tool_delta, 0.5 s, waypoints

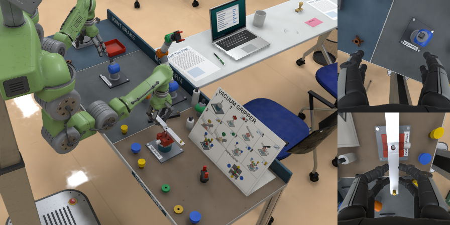R 49 1254 1248, 0 100 -2, -81 -1 -59, 15, tips 18 -15 146, 18 16 146, -18 16 146, -18 -15 146. L -314 1215 1699, 2 100 1, 88 -1 -48, 126, tips 18 74 147, 18 -74 147, -18 -74 147, -18 74 147. Base. Camera 1400, 5 70 72, 100 -7 0

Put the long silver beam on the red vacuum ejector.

R499500533501501500486t500522489i500470484m500470484r500530484 L500500500 B500500500
